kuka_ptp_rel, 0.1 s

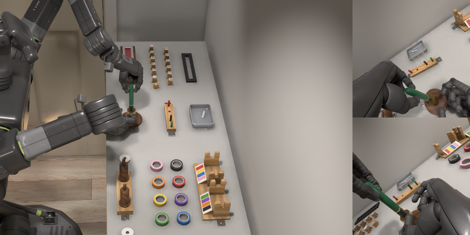R joints 121 -7 -127 128 -163 95 38, 428 122 68, 50 82 -26, 85 -52 0, 14, tips 17 26 106, 17 68 107, 6 43 74, -10 40 66, -21 39 60. L joints 156 38 -126 127 88 -67 91, 443 150 146, 0 0 -100, -99 -15 0, 5, tips 15 -32 125, 16 -60 126, 6 -44 74, -10 -40 66, -21 -39 60. Torso joints 187. Base. Camera 407 -1275 1343, 10 73 -68, 99 -8 6

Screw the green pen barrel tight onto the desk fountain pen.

R: PTP_REL {A1 0.06, A2 0.00, A3 0.06, A4 -0.01, A5 0.06, A6 -0.03, A7 -0.05}
L: PTP_REL {A1 -1.50, A2 1.67, A3 1.80, A4 0.27, A5 -0.81, A6 -0.56, A7 -2.19}
L: GRIP(0.0)
